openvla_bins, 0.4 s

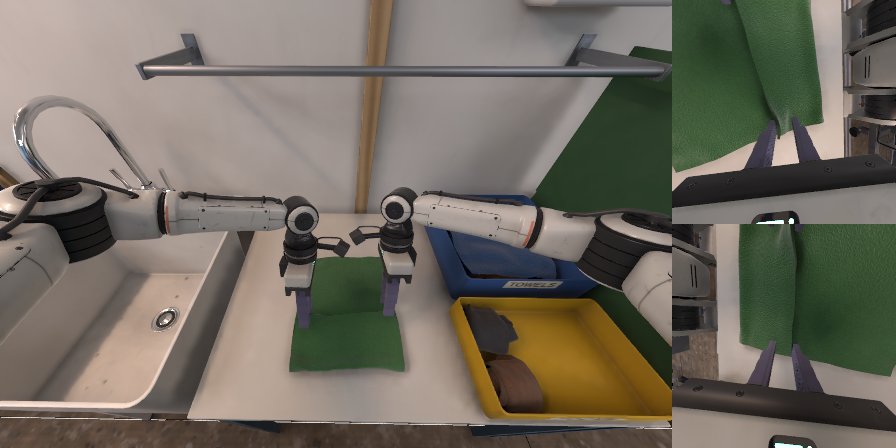R 126 197 549, 0 91 43, 2 -43 90, 30. L -72 216 533, -1 90 43, -2 43 -90, 30. Base. Head 0 45. Camera 1359, 0 -71 -71

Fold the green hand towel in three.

128 125 96 169 128 128 60 127 121 100 168 129 127 59 128 128 128 128 128
